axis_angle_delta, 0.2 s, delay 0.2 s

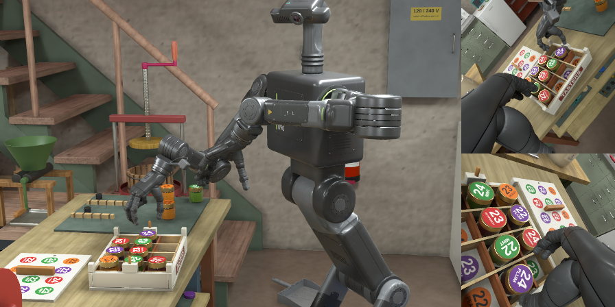R 459 -166 122, 0 0 -100, 99 11 0, 61, tips 15 8 125, 24 84 125, 6 84 125, -10 42 58, -22 41 53. L 347 149 292, 0 0 -100, -57 82 0, 96, tips 15 12 123, 21 -106 124, 4 -106 125, -13 -107 122, -28 -104 102. Base. Camera 1011 1564 740, -42 -88 -23, -90 44 -2

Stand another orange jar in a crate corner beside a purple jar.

right position: -3.1 -7.8 7.6; rotation: -0.01 0.00 1.00 11.6; gripper: 6.5; thumb: 0.0 0.0 0.0; index: 0.0 0.2 0.0; middle: 0.0 0.2 0.0; ring: 0.0 -0.1 0.5; little: 0.0 0.0 0.4
left position: 0.0 0.0 0.0; rotation: 1.00 0.08 0.00 0.1
